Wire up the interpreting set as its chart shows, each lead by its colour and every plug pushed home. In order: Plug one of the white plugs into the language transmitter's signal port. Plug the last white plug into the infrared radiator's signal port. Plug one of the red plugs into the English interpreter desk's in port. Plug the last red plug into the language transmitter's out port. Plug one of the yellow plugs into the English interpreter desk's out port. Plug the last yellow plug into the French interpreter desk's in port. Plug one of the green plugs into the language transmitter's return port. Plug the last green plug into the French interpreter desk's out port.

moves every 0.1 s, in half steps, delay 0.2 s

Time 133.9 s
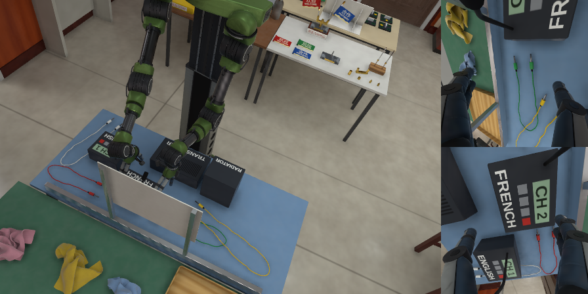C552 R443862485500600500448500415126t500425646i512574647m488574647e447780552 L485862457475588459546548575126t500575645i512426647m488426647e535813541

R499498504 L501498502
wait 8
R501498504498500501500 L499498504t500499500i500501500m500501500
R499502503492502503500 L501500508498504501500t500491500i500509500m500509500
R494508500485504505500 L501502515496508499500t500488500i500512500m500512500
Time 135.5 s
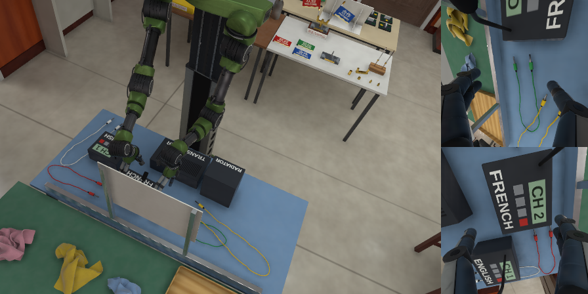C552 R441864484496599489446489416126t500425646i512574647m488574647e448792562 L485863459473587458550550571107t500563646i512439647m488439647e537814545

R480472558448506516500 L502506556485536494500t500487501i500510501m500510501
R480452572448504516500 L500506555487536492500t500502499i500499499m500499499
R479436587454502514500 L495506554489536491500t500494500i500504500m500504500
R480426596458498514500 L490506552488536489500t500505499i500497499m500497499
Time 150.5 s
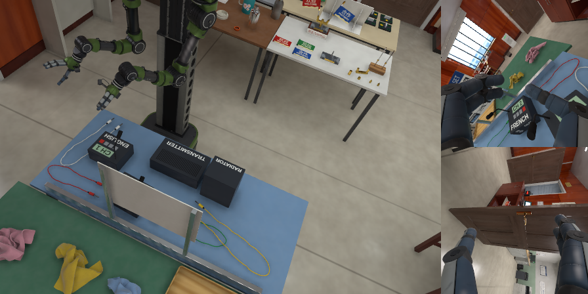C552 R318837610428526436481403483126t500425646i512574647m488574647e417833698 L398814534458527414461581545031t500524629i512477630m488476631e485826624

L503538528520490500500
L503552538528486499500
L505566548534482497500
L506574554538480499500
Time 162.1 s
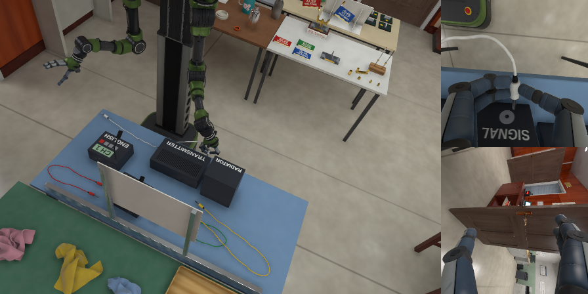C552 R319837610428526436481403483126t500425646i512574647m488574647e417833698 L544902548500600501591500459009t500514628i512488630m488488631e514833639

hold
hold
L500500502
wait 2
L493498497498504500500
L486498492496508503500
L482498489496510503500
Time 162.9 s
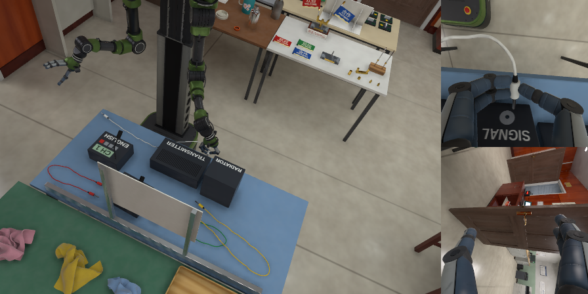C552 R319837610428526436481403483126t500425646i512574647m488574647e417833698 L544902548501600501591500459009t500514629i512488630m488488631e514833639

L483498487496510503500
L487498484
L489498484
L490498482
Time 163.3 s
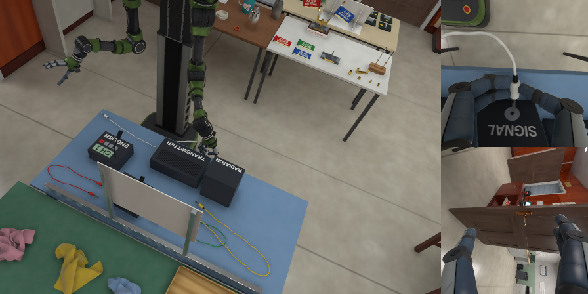C552 R319837610428526436481403483126t500425646i512574647m488574647e417833698 L541902546499600499589500454009t500514629i512488630m488488631e514833639

L490498480
L490498478
L490498480
L493498485t500493496m500505497
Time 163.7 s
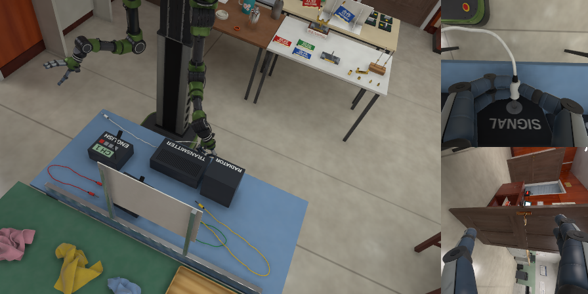C552 R319837610428526436481403483126t500425646i512574647m488574647e417833697 L539902542499600499588500453009t500514629i512488630m488488631e514832636

Lt500492495i500508496m500506497
Lt500491494i500509495m500507496
hold
hold
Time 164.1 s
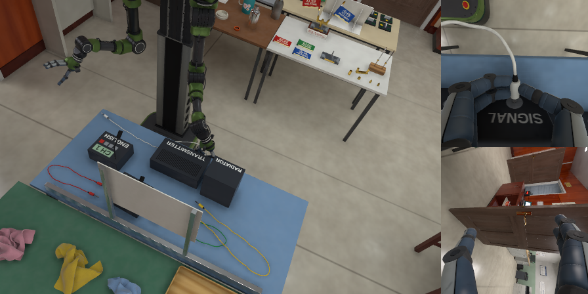C552 R319837610428526436481403483126t500425646i512574647m488574647e417833697 L538902540499600499589500454008t500513628i512488630m488488631e514832634

Lt500495498i500505498m500504499
Lt500500501i500501500m500500501
Lt500502500i500499500m500499500
Lt500503499i500497499m500497499
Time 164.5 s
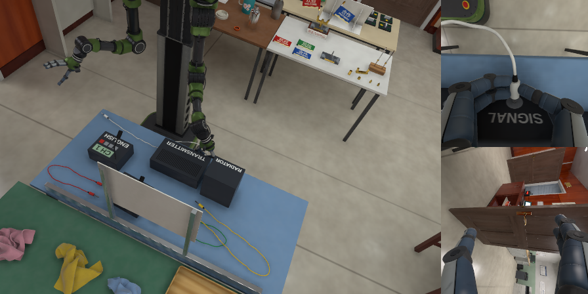C552 R319837610428526436481403483126t500425646i512574647m488574647e417833697 L538902540499600499589500454009t500514628i512487631m488488631e514832634

Lt500504499i500496499m500496499
hold
Li500497500m500496500
Lt500501501
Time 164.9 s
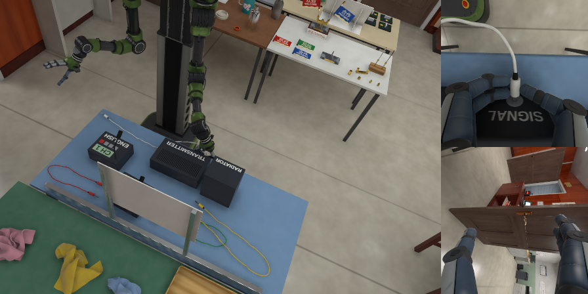C552 R319837610428526436481403483126t500425646i512574647m488574647e417833697 L538902540499600498588500453016t500517628i512484630m488485630e514832634

L503498507500496500500
L507500515500488500500t500501501
L507502517500486500500
L507502513
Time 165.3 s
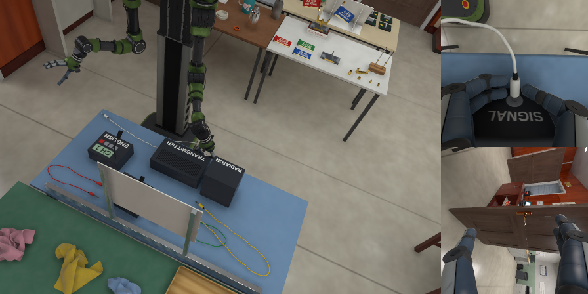C552 R319837610428526436481403483126t500425646i512574647m488574647e417833698 L538901540499600499589500455020t500519629i512482630m488482630e514832634

hold
hold
hold
Lt500497500i500504500m500504500
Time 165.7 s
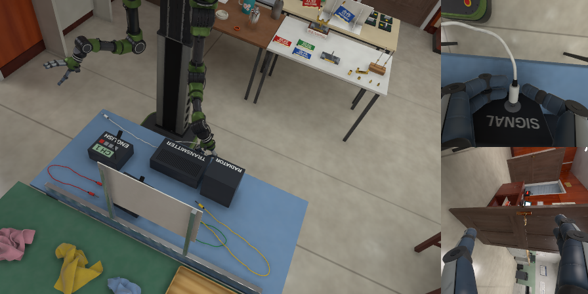C552 R319837610428526436481403483126t500425646i512574647m488574647e417833698 L539902542499600498591500459021t500519629i512482630m488482630e514832635

Lt500496500m500505500
Lt500496500i500505500m500505500
Lt500496500i500505500m500505500
Lt500496500i500505500m500499500
Lt500501500i500505500
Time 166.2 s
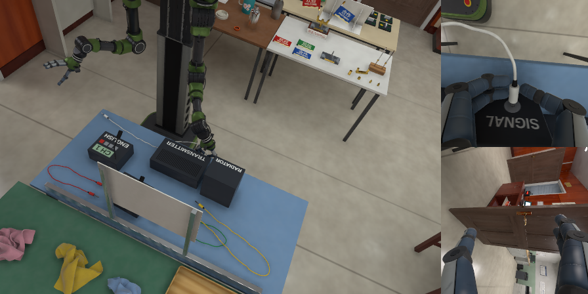C552 R319837610428526436481403483126t500425646i512574647m488574647e417833698 L539902542499600499591500459013t500516629i512486630m488486631e514832635

Li500505500m500499499
Lt500498499i500500499m500502499
L498498500t500494497i500502498m500505498
L497498494t500491496i500504497m500506498
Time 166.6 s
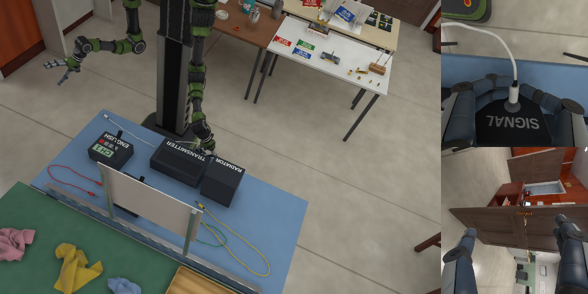C552 R319837610428526436481403483126t500425646i512574647m488574647e417833698 L539902542499600499591500459011t500516629i512491631m488485630e514832635

L493498487t500492495m500506497
L490498480
L488498472498500500500t500493496
L486498472
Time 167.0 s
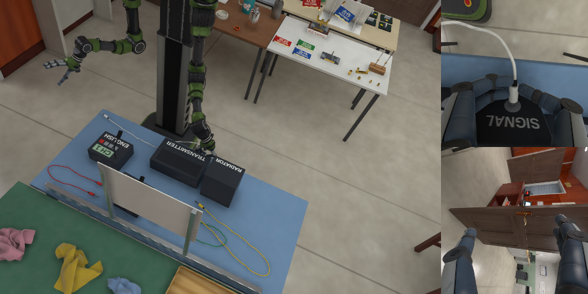C552 R319837610428526436481403483126t500425646i512574647m488574647e417833697 L539902542499600499591500460007t500513628i512490630m488487630e514832633

L486498470
L489500476
hold
hold
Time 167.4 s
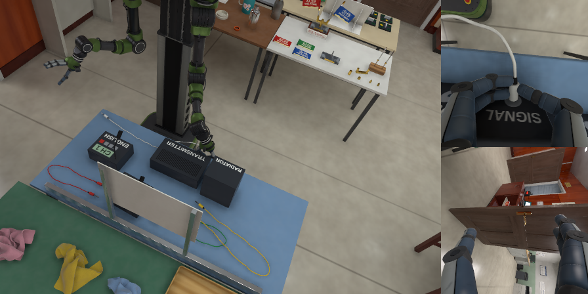C552 R319837611428526436481403483126t500425646i512574647m488574647e417833697 L538902539499600499591500460007t500512627i512490630m488487630e514831631

L493498487
L496498491
L497498494
L500498498
